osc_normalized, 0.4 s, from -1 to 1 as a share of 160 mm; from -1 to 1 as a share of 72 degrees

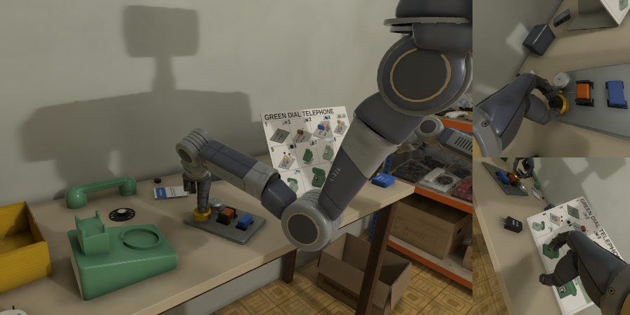R 400 -220 113, 36 -1 -93, 74 61 28, 63, tips 14 7 125, 24 85 125, 6 86 126, -9 40 66, -21 39 59. L 565 260 53, -1 0 -100, -84 54 1, 25, tips 16 -26 124, 24 -66 125, 7 -67 125, -10 -41 57, -22 -42 51. Base. Camera -121 680 489, 74 -58 -34, -60 -80 5

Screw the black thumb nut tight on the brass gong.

[0.000, 0.000, 0.000, 0.000, 0.000, 0.000, -0.32, 0.000, 0.000, 0.000, 0.000, 0.000, 0.000, 0.000, 0.000, 0.000, 0.000, 0.000, 0.000, 0.000, 0.000, 0.000, 0.001, 0.001, -0.002, 0.002, -0.004, 0.613, 0.42, -0.007, 0.006, 0.000, 0.000, 0.000, 0.000, 0.000, -0.010, 0.001, 0.000, 0.008, 0.036, 0.005, 0.019, 0.037, 0.000, 0.000, 0.000]
